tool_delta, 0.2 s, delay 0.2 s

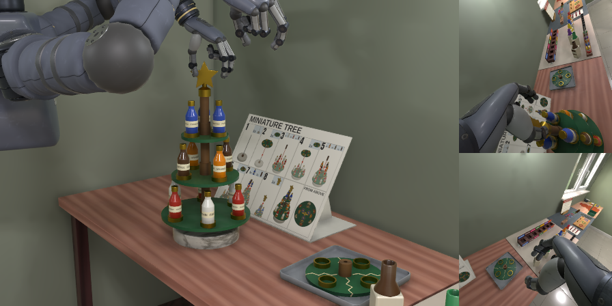R 57 76 1079, 18 90 39, 91 0 -43, 43, tips 14 18 124, 24 75 125, 6 76 125, -10 40 66, -22 39 60. L -50 180 1447, 1 100 0, -95 1 30, 60, tips 16 -11 124, 24 -86 126, 7 -86 125, -10 -41 66, -21 -39 59. Base. Camera 1409, 0 26 97, 100 0 0

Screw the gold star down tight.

R500499500500500500501t500500500i500500500m500500500r500500499l500500500 L465509501500500500504t499505500i500500500m500500500r500500500l500500500 B500500500
